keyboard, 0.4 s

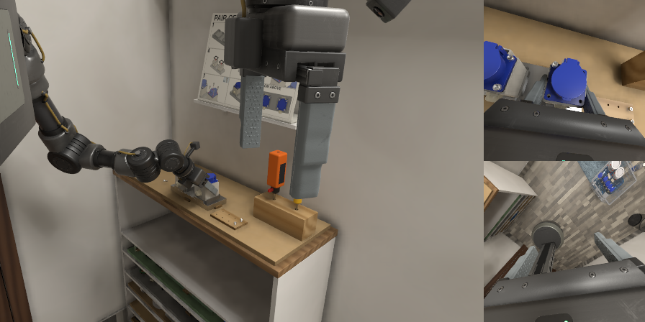R 33 103 292, 0 100 0, 32 0 -95, 110. L -94 498 1052, 49 71 51, 72 0 -69, 60. Base. Camera 570, 2 35 94, 100 -5 0

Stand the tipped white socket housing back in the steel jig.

L> a1 f5 x10
